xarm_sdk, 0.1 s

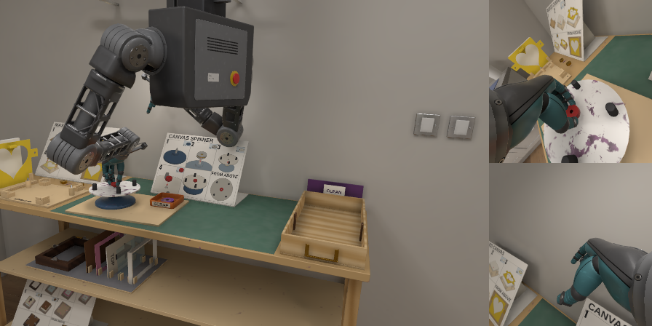R 521 -247 388, 52 6 -85, 50 -83 25, 49, tips 15 3 125, 14 90 125, 6 44 74, -10 40 66. L 439 21 99, 0 1 -100, -100 0 0, 22, tips 15 -30 123, 24 -67 125, 5 -66 124, -10 -40 62. Base. Camera -767 862 533, 55 -81 -23, -82 -57 5
right.set_servo_cartesian([521.4, -247.5, 387.7, 163.8, -27.2, 38.7])
right.set_gripper_position(433)
right.move_thumb(14.6, 3.1, 124.7)
right.move_index(14.5, 90.4, 125.4)
right.move_middle(6.0, 43.6, 73.9)
right.move_ring(-9.9, 40.2, 65.9)
left.set_servo_cartesian([438.8, 21.5, 99.3, -180.0, 0.5, -90.2])
left.set_gripper_position(192)
left.move_thumb(14.5, -30.0, 123.0)
left.move_index(23.5, -67.4, 124.6)
left.move_middle(5.3, -65.9, 124.1)
left.move_ring(-9.9, -40.1, 61.9)
base.move(0.0, 0.0, 0.0)

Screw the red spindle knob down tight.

right.set_servo_cartesian([521.8, -248.3, 388.1, 163.8, -27.2, 38.8])
right.set_gripper_position(432)
right.move_thumb(14.6, 2.9, 124.7)
right.move_index(14.6, 91.0, 125.4)
right.move_middle(6.0, 43.6, 74.0)
right.move_ring(-9.9, 40.3, 65.7)
left.set_servo_cartesian([439.2, 18.1, 101.3, -179.7, 0.1, -118.2])
left.set_gripper_position(66)
left.move_thumb(17.5, -48.0, 117.0)
left.move_index(22.5, -56.4, 121.7)
left.move_middle(6.3, -56.9, 121.1)
left.move_ring(-9.9, -40.1, 58.9)
